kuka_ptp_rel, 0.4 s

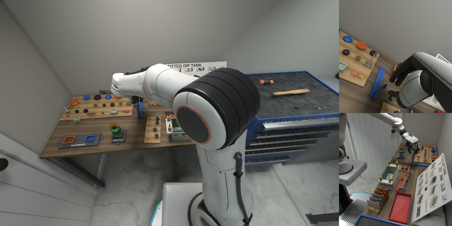R joints -41 16 103 -61 45 65, 601 350 149, 9 -2 -100, 99 -5 9, 23, tips 21 44 176, 33 89 178, 9 89 178, -14 57 93, -31 56 85. Torso joints 496. Base. Camera 20 158 710, 66 0 -75, 1 -100 0

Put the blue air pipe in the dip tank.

PTP_REL {A1 0.55, A2 0.48, A3 -0.31, A4 3.02, A5 -5.32, A6 -4.99}
GRIP(23.4)
